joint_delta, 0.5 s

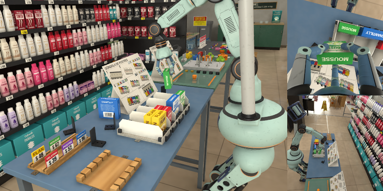R joints -7 11 107 -4 71 -69, 364 34 208, -26 -8 -96, 19 97 -13, 42, tips 0 -27 145, 23 12 145, -30 17 147. Torso joints 279. Base. Camera -217 1225 565, 50 -79 -35, -85 -53 -3

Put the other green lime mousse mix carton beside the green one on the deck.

R459521533538472646485t500503499i493501499m513492496 B500500500
